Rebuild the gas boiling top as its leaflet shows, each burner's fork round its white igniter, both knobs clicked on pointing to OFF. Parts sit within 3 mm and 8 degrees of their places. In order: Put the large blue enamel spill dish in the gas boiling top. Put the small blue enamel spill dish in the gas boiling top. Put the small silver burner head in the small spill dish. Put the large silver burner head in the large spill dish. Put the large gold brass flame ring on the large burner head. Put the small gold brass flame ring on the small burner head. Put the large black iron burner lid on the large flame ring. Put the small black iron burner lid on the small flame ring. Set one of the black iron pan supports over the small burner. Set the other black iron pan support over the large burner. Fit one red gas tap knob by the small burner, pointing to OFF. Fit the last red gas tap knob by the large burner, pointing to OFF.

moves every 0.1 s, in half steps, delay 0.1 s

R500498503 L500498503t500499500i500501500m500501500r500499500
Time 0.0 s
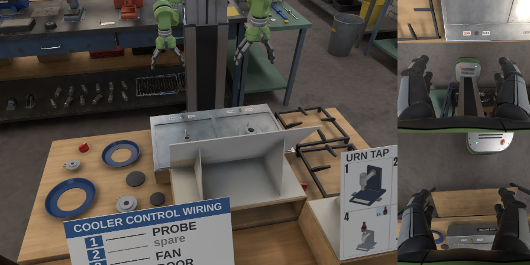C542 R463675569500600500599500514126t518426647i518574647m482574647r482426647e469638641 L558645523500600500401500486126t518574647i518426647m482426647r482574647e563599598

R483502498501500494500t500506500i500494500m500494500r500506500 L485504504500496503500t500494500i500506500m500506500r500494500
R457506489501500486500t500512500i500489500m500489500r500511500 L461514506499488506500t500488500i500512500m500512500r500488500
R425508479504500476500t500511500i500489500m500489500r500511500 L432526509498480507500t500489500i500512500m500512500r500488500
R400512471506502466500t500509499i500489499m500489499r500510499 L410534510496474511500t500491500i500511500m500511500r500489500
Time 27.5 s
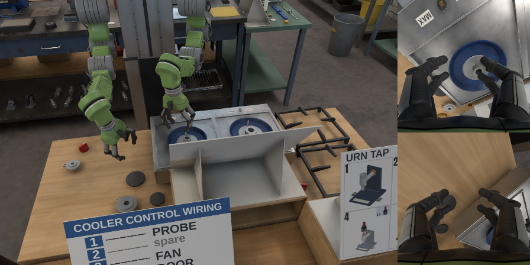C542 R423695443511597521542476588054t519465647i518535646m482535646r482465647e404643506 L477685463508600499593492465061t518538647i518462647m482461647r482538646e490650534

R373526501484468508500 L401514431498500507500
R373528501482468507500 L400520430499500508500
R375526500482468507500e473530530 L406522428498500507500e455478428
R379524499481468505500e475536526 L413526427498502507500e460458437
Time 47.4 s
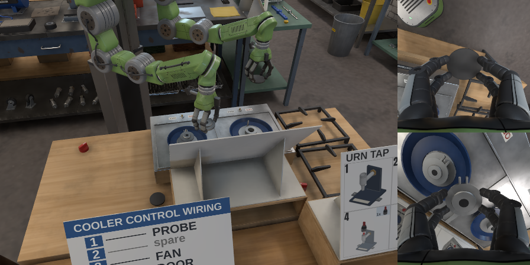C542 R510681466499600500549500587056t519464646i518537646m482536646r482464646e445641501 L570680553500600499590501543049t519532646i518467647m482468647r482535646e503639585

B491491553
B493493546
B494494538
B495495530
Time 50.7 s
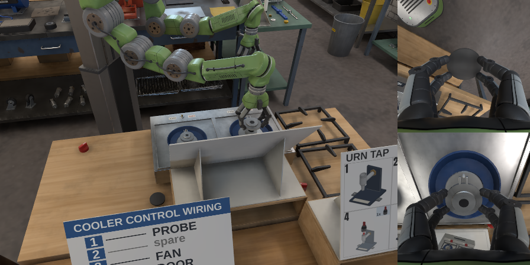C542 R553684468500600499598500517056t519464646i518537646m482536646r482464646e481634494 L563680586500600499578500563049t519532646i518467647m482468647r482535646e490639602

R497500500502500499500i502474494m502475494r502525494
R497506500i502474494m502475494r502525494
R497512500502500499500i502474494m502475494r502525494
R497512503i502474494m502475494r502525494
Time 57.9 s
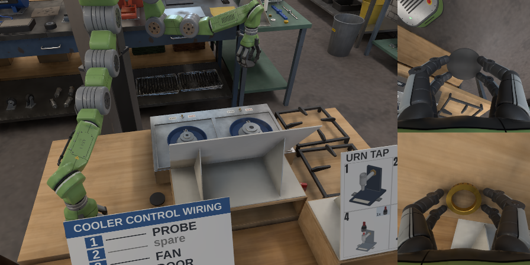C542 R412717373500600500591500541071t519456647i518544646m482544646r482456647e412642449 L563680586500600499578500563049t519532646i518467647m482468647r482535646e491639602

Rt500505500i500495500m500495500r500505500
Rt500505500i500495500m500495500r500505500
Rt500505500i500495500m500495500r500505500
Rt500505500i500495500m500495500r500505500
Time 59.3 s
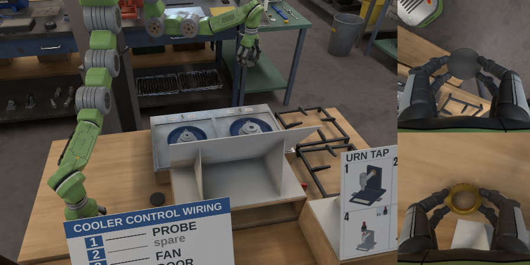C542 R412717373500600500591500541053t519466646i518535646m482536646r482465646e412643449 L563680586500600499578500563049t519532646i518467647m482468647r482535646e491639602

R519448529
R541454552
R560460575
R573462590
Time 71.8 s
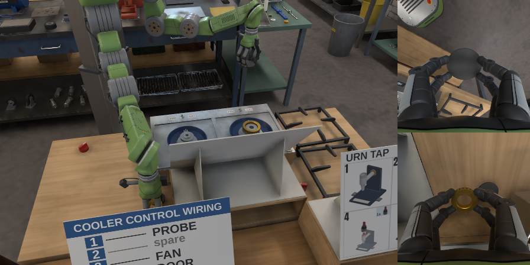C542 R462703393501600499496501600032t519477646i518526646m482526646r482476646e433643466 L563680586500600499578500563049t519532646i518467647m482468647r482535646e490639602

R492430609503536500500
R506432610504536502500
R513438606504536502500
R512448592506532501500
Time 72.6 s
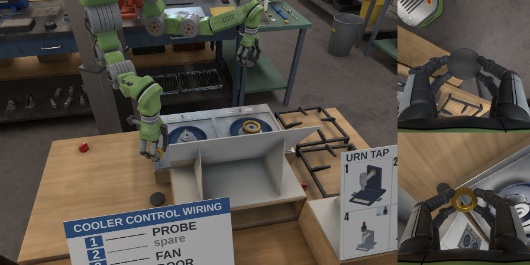C542 R463682427500600499534501594032t519477646i518526646m482526646r482476646e427643491 L563680586500600499578500563049t519532646i518467647m482468647r482535646e491639602

hold
hold
hold
R497496503
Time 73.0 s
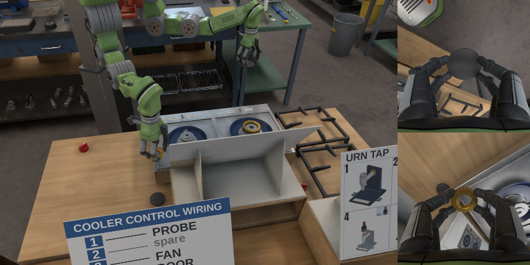C542 R463683426500600500535500594032t519477646i518526646m482526646r482476646e427642491 L563680586500600499578500563049t519532646i518467647m482468647r482535646e491639602

R498496504
R498498504
hold
hold
B500500497
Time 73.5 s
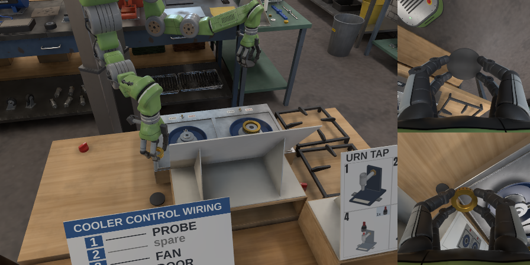C542 R463683427500600500535500594032t519477646i518526646m482526646r482476646e427642492 L563680586500600499578500563049t519532646i518467647m482468647r482535646e491639602

Rt499517494i501476492m501475491r501524491 B501501487
Ri501476492m501475491r501524491 B503503472
Ri501476492m501475491r501524491 B505504458
Ri501476492m501475491r501524491 B506504447
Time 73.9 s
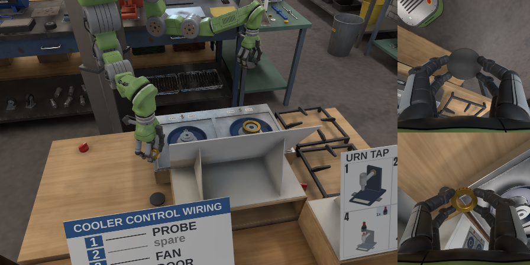C542 R455682425500600500540500592032t519477646i518526646m482526646r482476646e422642491 L565680578500600499581500558049t519532646i518467647m482468647r482535646e494639596

Ri501476492m501475491r501524491 B507505439
Ri501476492m501475491r501524491 B508506433
Ri501475492m501475491r501524491 B508506429
Ri501475492m501475491r501524491 B508505429
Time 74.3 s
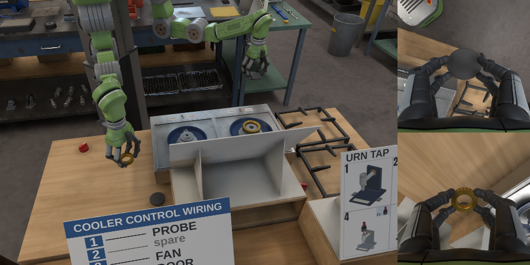C542 R434683420500600500555500584032t519477646i518526646m482526646r482476646e413642491 L567680553500600499590500544049t519532646i518467647m482468647r482535646e500639585

Ri501475492m501475491r501524491 B508505432
Ri502475491m502475491r502524491 B507505438
Ri502475491m502475491r502524491 B506504447
Ri502475491m502475491r502524491 B504503459
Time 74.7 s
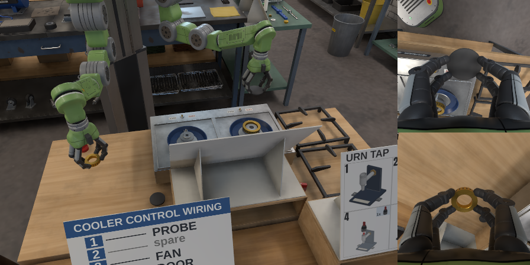C542 R406683419501600500571499571032t519477646i518526646m482526646r482476646e400642493 L564680522500600499597500525049t519532646i518467647m482468647r482535646e504639567

Ri502475491m502475491r502524491 B503503472
Ri502475491m502475491r502524491 B501502486
Ri502475491m502475491r502524491
Ri502475491m502475491r502524491
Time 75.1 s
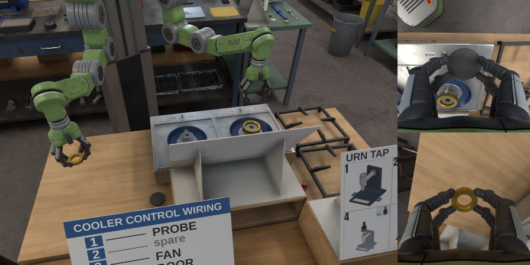C542 R393683421501600500577499564032t519477646i518526646m482526646r482476646e395642495 L560680508500600500599500516049t519532646i518467647m482468647r482535646e505639559

Ri502475491m502475491r502524491
Ri502475491m502475491r502524491
Ri502475491m502475491r502524491
Ri502475491m502475491r502524491
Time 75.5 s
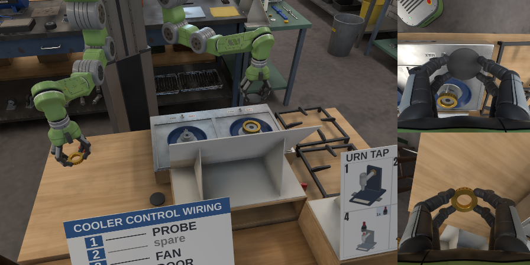C542 R393683421500600500577500564032t519477646i518526646m482526646r482476646e395642495 L560680509500600499599500516049t519532646i518467647m482468647r482535646e505639559

Ri502475491m502475491r502524491
Ri502475491m502475491r502524491
Ri502475491m502475491r502524491
R500498503i502475491m502475491r502524491
R518498509i502475491m502475491r502524491
R541498518i502475491m502475491r502524491
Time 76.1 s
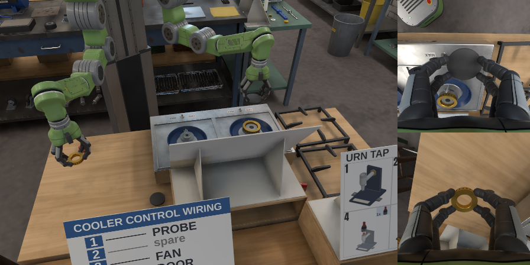C542 R394683421500600500577500564032t519477646i518526646m482526646r482476646e395642495 L560680509500600499599500516049t519532646i518467647m482468647r482535646e505639559

R568496529i502475491m502475491r502524491
R593496540i502475491m502475491r502524491
R607498547i502475491m502475491r502524491
R609498547i502475491m502475491r502524491
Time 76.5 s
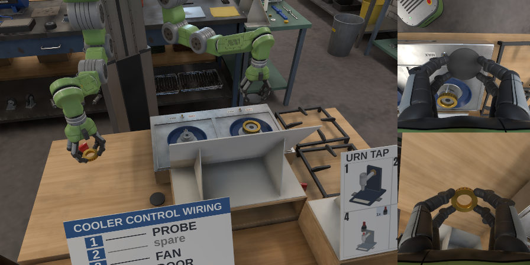C542 R408682426500600500577500564032t519477646i518526646m482526646r482476646e399644500 L560680509500600499599500516049t519532646i518467647m482468647r482535646e505639559

R610498544i502475491m502475491r502524491
R610498544i502475491m502475491r502524491
R610496544i502475491m502475491r502524491
R608496545i503475491m503475491r503524491
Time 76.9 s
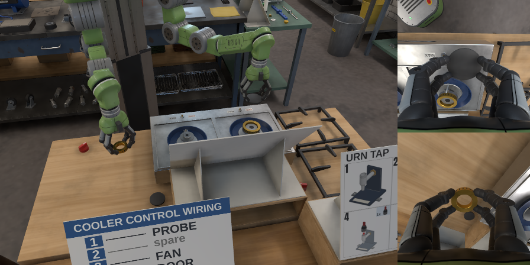C542 R433682436500600500577501564032t519477646i518526646m482526646r482476646e405646503 L560680509500600499599500516049t519532646i518467647m482468647r482535646e505639559

R610496544i503475491m503475491r503524491
R610498544i503475491m503475491r503524491e543498493
R610498544i503475491m503475491r503524491e546490493
R608496545i503475491m503475491r503524491e550486492
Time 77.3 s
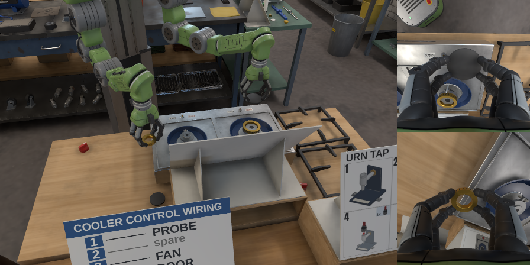C542 R457682445499600500577501564032t519477646i518526646m482526646r482476646e413646503 L560680509500600499599500516049t519532646i518467647m482468647r482535646e505639559

R605496545i503475491m503475491r503524491e552482493 Le502500499
R600496542499498498500i503475491m503475491r503524491
R581498532i503475491m503475491r503524491
R558496522500500497500i503475491m503475491r503524491
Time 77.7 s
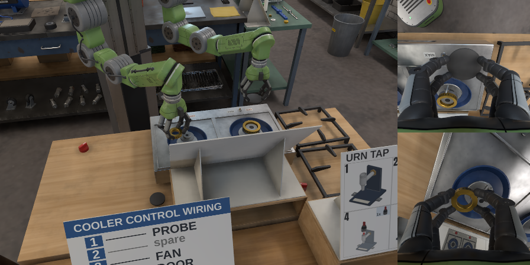C542 R481682454499600500577501564032t519477646i518526646m482526646r482476646e425642502 L560680509500600499599500516049t519532646i518467647m482468647r482535646e505639559

R530496514i503475491m503475491r503524491
Rt498517494i503475491m503475491r503524491
Ri503475491m503475491r503524491
R497496500i503475491m503475491r503524491
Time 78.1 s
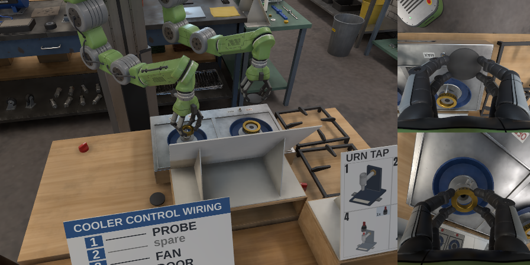C542 R489682457499600500577501564032t519477646i518526646m482526646r482476646e430642501 L561680509500600499599500516049t519532646i518467647m482468647r482535646e505639559

Rt499517494i503475491m503475491r503524491
R496506498i503475491m503475491r503524491
R495516497i503475491m503475491r503524491
R495518497i503475491m503475491r503524491
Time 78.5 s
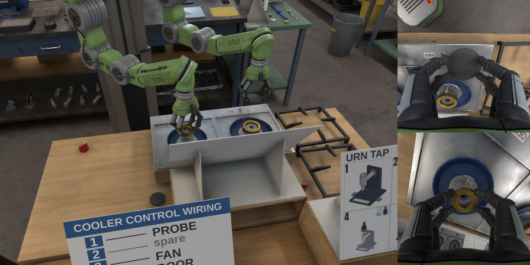C542 R489683457500600500577500564032t518477646i518526646m482526646r482476646e430643501 L560680509500600499599500516049t519532646i518467647m482468647r482535646e505639559

R496512498500500497500i503475491m503475491r503524491
R496508501i503475491m503475491r503524491
R497508503500500500500i503475491m503475491r503524491
R498506501i503475491m503475491r503524491
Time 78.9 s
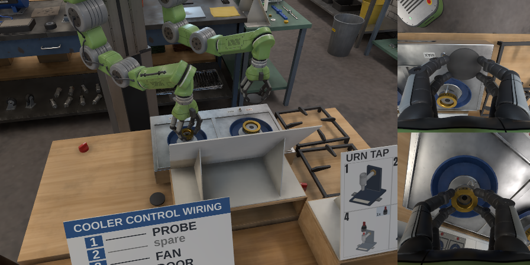C542 R489686456501600500577499564032t518477646i518526646m482526646r482476646e429646501 L560680509500600499599500516049t519532646i518467647m482468647r482535646e505639559

R498504501i503475491m503475491r503524491
R498502501i503475491m503475491r503524491
Ri503475491m503475491r503524491
R496498501i503475491m503475491r503524491
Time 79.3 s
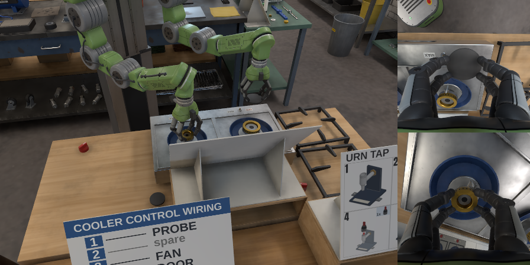C542 R489688456501600500577500564032t518477646i518526646m482526646r482476646e429646501 L560680509500600499599500516049t519532646i518467647m482468647r482535646e505639559

Ri503475491m503475491r503524491
Ri503475491m503475491r503524491
Ri503475491m503475491r503524491
Ri503475491m503475491r503524491
R496498498i503475491m503475491r503524491
Ri503475491m503475491r503524491
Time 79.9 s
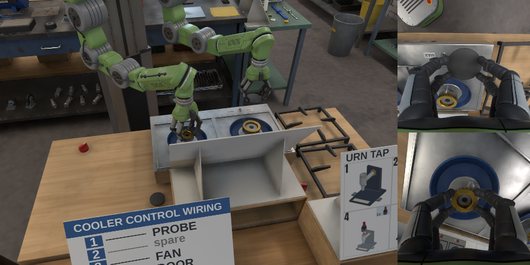C542 R489688456501600500577500564032t518477646i518526646m482526646r482476646e429647501 L560680509500600499599500516049t519532646i518467647m482468647r482535646e505639559

Ri503475491m503475491r503524491
Ri503475491m503475491r503524491
Ri503475491m503475491r503524491
R496500501t499511497i502483495m502483495r502516495
Rt500503499i501496499m501496499r501504499
Rt500499500i500501500m500501500r500499500
Rt500499500i500501500m500501500r500499500
Rt500498500i500501500m500501500r500498500
Rt500497500i500501500m500501500r500498500
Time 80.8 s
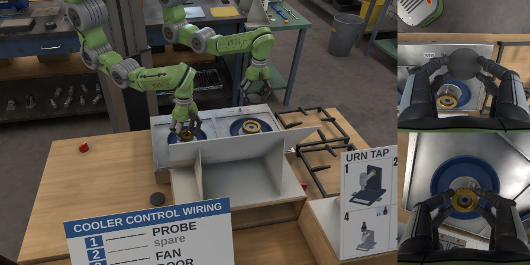C542 R489688456501600500577500564036t519476647i518528646m482529646r482475646e429647501 L560680509500600499599500516049t519532646i518467647m482468647r482535646e505639559

Rt500493500i500505500m500505500r500494500
Ri500506500m500505500
R498498501m500505500
Ri500501500m500501500
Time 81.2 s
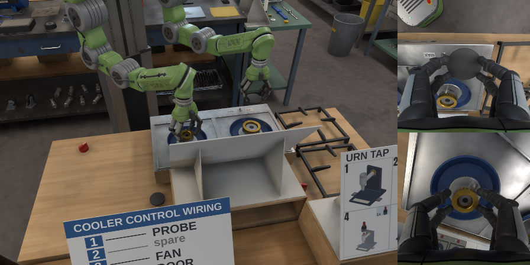C542 R488688456501600500577500564048t519469647i518533646m482533646r482469647e429647501 L560680509500600499599500516049t519532646i518467647m482468647r482535646e505639559

R498492501i500498500m500498500 L496496493
R498476501 L492494465
R496464498500498500500t500503500i500497500m500497500r500503500 L486492433
R490464488500494500500t500503499i500497499m500497499r500504499 L481490402502498499500
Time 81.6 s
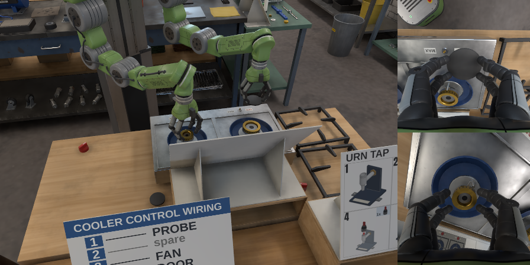C542 R489684456501600500577500564048t519468647i518533647m482533647r482468647e429645501 L559680504499600499599501516049t519532646i518467647m482468647r482535646e506639557

R478472471500486500500t500501500i500499500m500499500r500501500 L477490381
R456492448500470500500t500502500i500498500m500497500r500502500e483468483 L476492377e510490453
R433512429500456500500t500508498i500488498m500488498r500511498 L478494386e513472422
R415522420500450500500t500501500i500498500m500498500r500501500 L482492413499498498500e512468436
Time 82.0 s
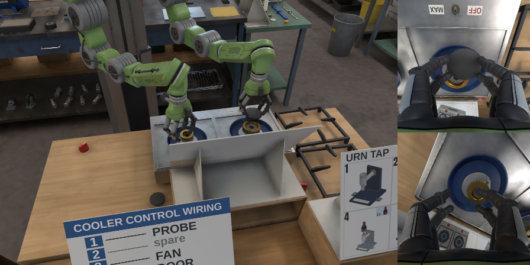C542 R482681447501600500564500577043t519471647i518530646m482530646r482471646e427639499 L555680479500600501599500517049t519532646i518467647m482468647r482535646e509635541

R410526414498446501500 L485492445
R416526409498444501500 L492494475
R432526403498444501500r500497501
R461526400497448500500
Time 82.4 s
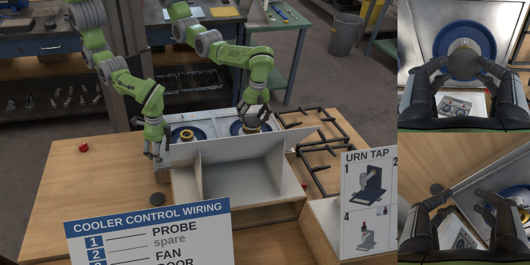C542 R463687427500600501528499596040t519472646i518528646m482528646r482472646e420638492 L553679468500600501598500517049t519532646i518467647m482468647r482535646e510630531

R486532402497456500500
R505550418497468500500
R514562439497478500500
R515558462496486498500
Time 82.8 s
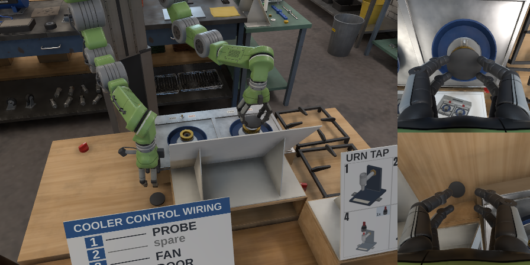C542 R460697408500600502498498600040t519472646i518529646m482529646r482471647e423636476 L553679468500600500598500517049t519532646i518467647m482468647r482535646e510630531

R513542481496492498500
R506522498
R503504503
hold
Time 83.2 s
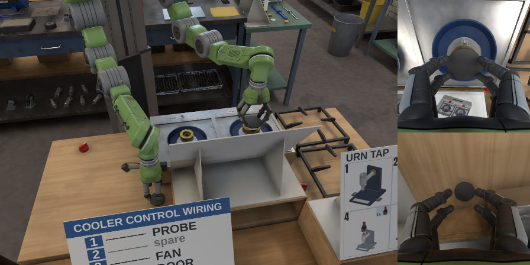C542 R462705403500600501493499600040t519472646i518529646m482529646r482471647e425637471 L553679468500600500598500517049t519532646i518467647m482468647r482535646e510630532

hold
hold
hold
R501498504 L499498506
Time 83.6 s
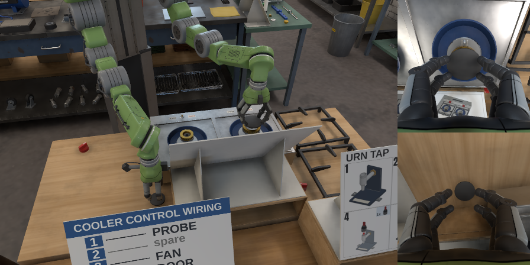C542 R463705403500600500493500600040t519472646i518529646m482529646r482471647e425637471 L553679468500600500598500517049t519532646i518467647m482468647r482535646e510630532

hold
hold
hold
R500516503e503516497
R500536503497498500500e503524497 L498498501
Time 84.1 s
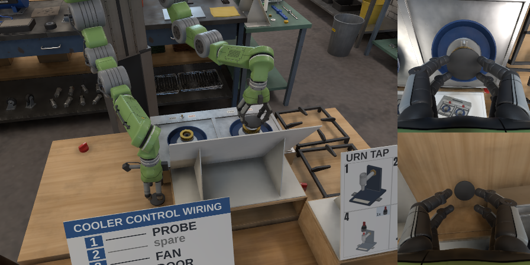C542 R463705403500600500493500600040t519472646i518529646m482529646r482471647e425638471 L553679468500600500598500517049t519532646i518467647m482468647r482535646e510630532

R500542503 L497506500
R498536501 L497510500
R497528503 L497514503
R498516504 L497510503
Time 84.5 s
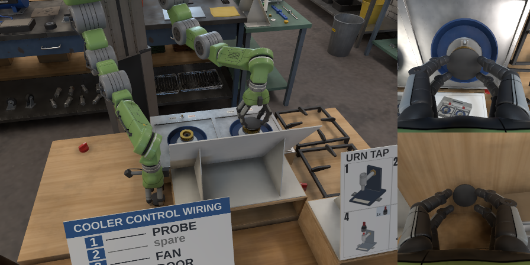C542 R463714403500600500492500600040t519472646i518529646m482529646r482471647e426642471 L553681468500600500598500517049t519532646i518467647m482468647r482535646e510632531

R500506503 L498506504
R500502503500500500500t500503500i500498500m500498500r500503500 L500502503499500498500
Rt500505500i500496500m500496500r500505500 L500502503
R497502503r500506500
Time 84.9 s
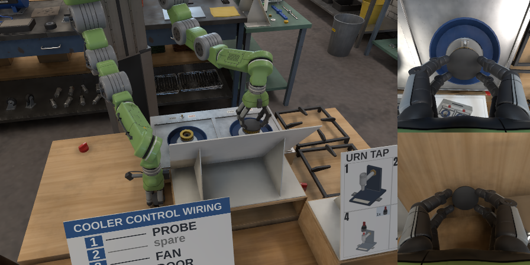C542 R463716403500600499492501600040t519472646i518529646m482529646r482472647e426643471 L553683468501600500598499517049t519532646i518467647m482468647r482535646e510633532

Rt500505500i500496500m500496500r500505500 L498500501
Rt499500500i500496500m500496500r500501499
Rt500499500i500495500
Rm500500501
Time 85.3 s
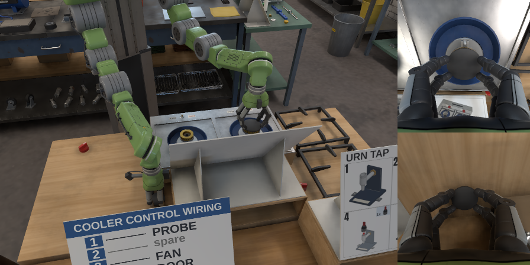C542 R463716403500600500492500600034t518476647i518526647m482527646r482475646e426643471 L553684468501600500598499517049t519532646i518467647m482468647r482535647e510634531

Ri500495500m500501500
R498500501i500495500r500499500
Rt500506498i500491497m500491497r500508498
R500498503t500513496i500482494m500481495r500517495
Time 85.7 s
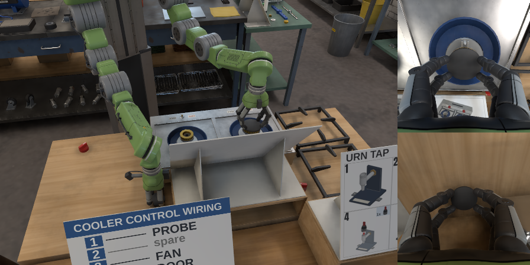C542 R463716403500600500492500600032t519476646i518525647m482526646r482475646e426643471 L553684468500600500598500517049t519532646i518467647m482468647r482535647e510634531

Rt500518494i500474490m500474491r500526491
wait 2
Li500525493
Lt499489497i500519495m500518495r500480495
Lt499497500i500506499m500506499r500492499
Lt499503501i500498500m500497500r500501500
Lt499504501i500496500m500495500r500502500
Lt500505500i500495500r500502500
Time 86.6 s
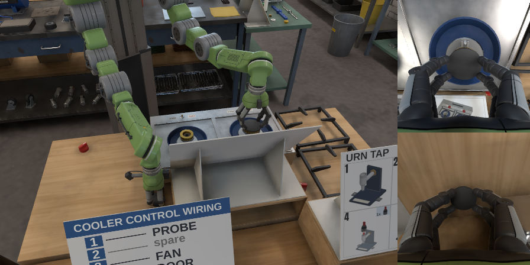C542 R463716403500600499492501600028t519479646i518524647m482525646r482474647e426643471 L553684467500600500598500517050t519533646i518467647m482468647r482535647e510634531

Lt500504500
L500500503t500503500i500499500m500499500
R500496503 L500496503
R500482503 L498480504
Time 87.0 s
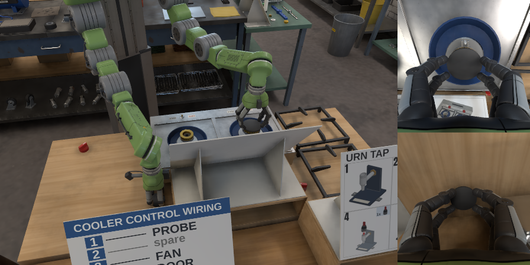C542 R463716403500600499492501600028t519479646i518524647m482525646r482474647e426643471 L553684467501600500598499517059t518538647i518463647m482463647r482536647e510634531

R500464503 L500464503t500498500i500503500m500503500r500497500
R495436509 L506460501497492500500t500491500i500508500m500508500r500492500
R491414520 L513468500494482499500t500488500i500512500m500512500r500488500
R486402540 L526486494489466496500t500488500i500512500m500512500r500488500
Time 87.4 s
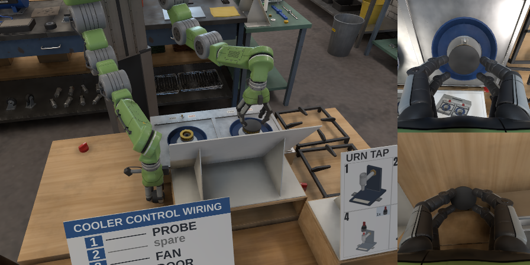C542 R463709404500600499492501600028t519479646i518523647m482525646r482474647e425641473 L553678467501600499598499520054t518536647i518465647m482466647r482534647e510631531

R485402557 L538502486484452493500t500491500m500508500r500492500
R490424576 L544514484482444491500t500492498i500510497m500510497r500490497
R502450590 L546520483481442490500t500498500i500502500m500502500r500498500
R525464599 L543528485483446488500t500498499i500503499m500503499r500497499
